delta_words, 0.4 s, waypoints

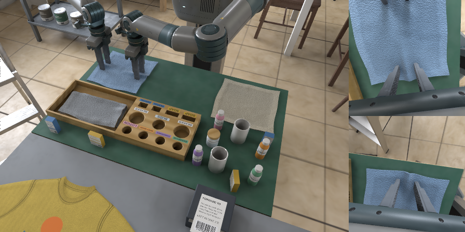R -312 803 1013, 0 100 0, 36 0 93, 41. L -145 803 949, 0 100 0, 36 0 93, 41. Camera 1579, 1 76 65, 100 -2 0

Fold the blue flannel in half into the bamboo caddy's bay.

R right 1 down 3 tipaway 0 close 5 L down 3 near 1 tipaway 0 close 5
